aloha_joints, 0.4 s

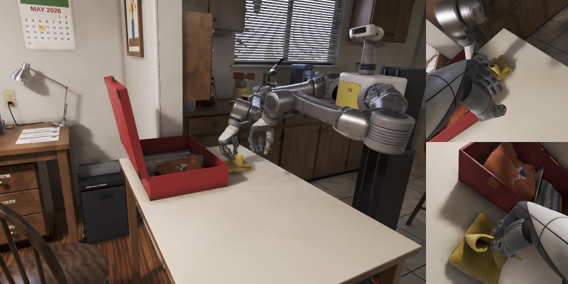R joints 77 25 -76 91 63 -75 60, 648 60 59, -29 -12 -95, 87 37 -31, 0, tips 16 37 135, 26 51 135, 6 53 136, -11 51 131. L joints 49 75 -41 127 93 -65 -8, 542 248 158, -2 7 -100, -39 92 7, 30, tips 15 -27 134, 25 -74 135, 6 -74 135, -12 -74 132. Torso joints 651. Base. Camera 749 1310 522, -1 -95 -30, -100 0 3
[0.847, 1.310, -0.710, 2.213, 1.623, -1.126, -0.139, 0.29, 0.015, -0.027, 0.134, 0.025, -0.074, 0.135, 0.006, -0.074, 0.135, -0.012, -0.074, 0.132, 1.338, 0.442, -1.328, 1.593, 1.103, -1.311, 1.049, 0.00, 0.016, 0.037, 0.135, 0.026, 0.051, 0.135, 0.006, 0.053, 0.136, -0.011, 0.051, 0.131, 0.651, 0.000, 0.000, 0.000]

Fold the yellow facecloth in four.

[0.847, 1.310, -0.710, 2.212, 1.624, -1.126, -0.140, 0.29, 0.015, -0.027, 0.134, 0.025, -0.074, 0.135, 0.006, -0.075, 0.135, -0.012, -0.074, 0.132, 1.338, 0.393, -1.334, 1.486, 1.123, -1.291, 0.996, 0.00, 0.021, 0.074, 0.119, 0.020, 0.035, 0.127, 0.006, 0.043, 0.130, -0.011, 0.052, 0.131, 0.651, 0.000, 0.000, 0.000]
